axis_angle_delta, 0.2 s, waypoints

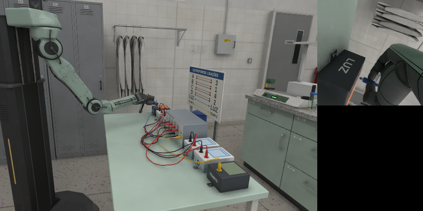R 535 659 98, 75 58 -32, -61 80 4, 0, tips 21 43 129, 24 66 132, 8 55 75, -13 52 67. Base. Camera 874 -1022 528, -18 95 -25, 98 20 3

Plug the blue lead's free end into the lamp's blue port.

position: 0.0 0.0 -0.3; thumb: 0.3 0.9 -0.4; index: 0.2 -0.9 -0.5; middle: 0.0 0.0 -0.1; ring: 0.0 0.0 0.0
base: 0.0 0.0 0.0
